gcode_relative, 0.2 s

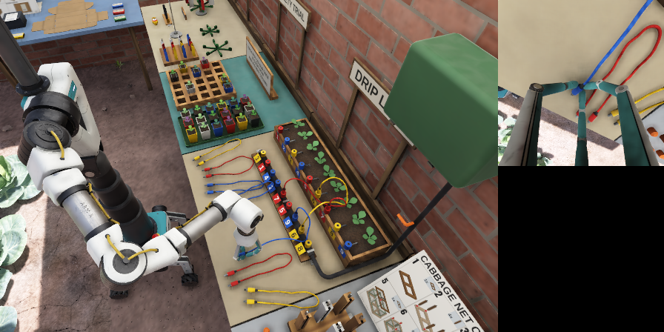R 524 -386 33, -4 -1 -100, 21 -98 0, 11, tips 0 -13 199, 7 7 198, -9 8 198. Base. Camera 469 -840 1156, 10 61 -79, 98 -18 -1

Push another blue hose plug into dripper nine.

G91 G1 X25.8 Y-6.2 Z28.2 A0.7 B-5.5 C-0.1 S0.0
